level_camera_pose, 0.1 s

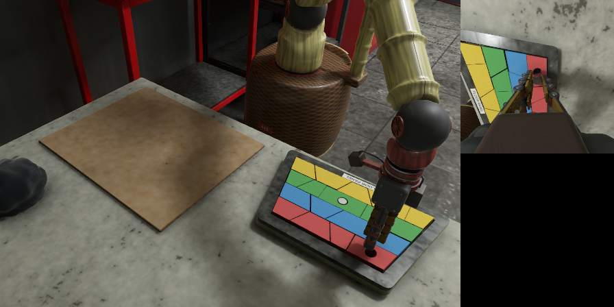R 308 624 493, -1 100 0, -59 -1 -81, 20. Base. Camera 709, 1 64 77, 100 -2 0
R577656373499600500441499419020 B500500500

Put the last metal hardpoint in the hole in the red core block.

R578657372500600499441499419014
